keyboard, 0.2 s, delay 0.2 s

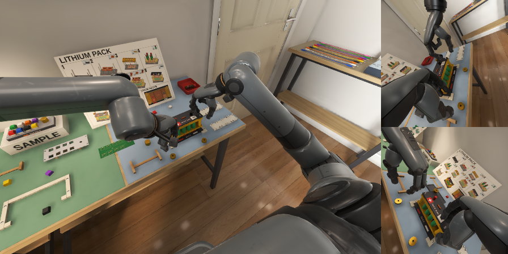R 45 386 437, -1 100 0, -87 -1 50, 33, tips 17 22 124, 26 71 124, 6 72 125, -13 41 66. L -72 409 320, 0 100 1, -31 1 -95, 34, tips 16 -21 124, 26 -72 125, 6 -72 125, -13 -40 67. Base. Camera 505, 0 73 69, 100 0 0

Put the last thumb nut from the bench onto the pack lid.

R> d7 f23 s13 q5 L> f7
